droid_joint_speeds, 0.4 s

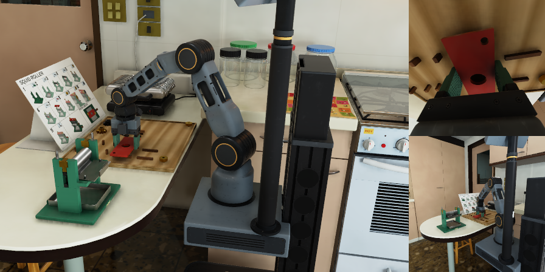R joints 20 22 106 0 53 -112, 472 -148 798, -1 0 -100, -100 -3 1, 64. Torso joints 320. Base. Camera -53 1248 1436, 15 -91 -38, -98 -18 2

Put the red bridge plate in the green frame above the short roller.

[-0.14, -0.29, -0.18, 0.00, 0.47, 0.14, 0.43, 0.000, 0.000, 0.000, 0.000]
